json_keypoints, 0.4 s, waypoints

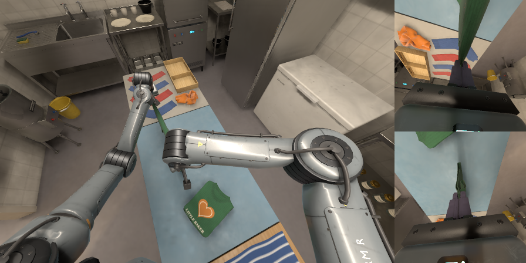R 364 138 332, 13 13 -98, -71 70 0, 5. L 673 449 334, 26 27 -93, -71 70 0, 5. Base. Head 17 60. Camera 224 20 919, 48 15 -87, 30 -95 0
{"right": {"points": [347.6, 121.7, 450.3, 372.5, 129.1, 332.5, 354.8, 146.5, 332.5]}, "left": {"points": [641.3, 416.5, 444.8, 664.1, 457.6, 333.7, 681.8, 440.2, 333.7]}, "base": [0.0, 0.0, 0.000], "head": [0.302, 1.049]}

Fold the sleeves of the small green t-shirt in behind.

{"right": {"points": [337.7, 109.6, 474.4, 363.1, 123.5, 357.5, 348.0, 136.6, 357.5]}, "left": {"points": [616.6, 429.0, 464.7, 640.7, 469.0, 353.7, 655.0, 455.0, 353.6]}}
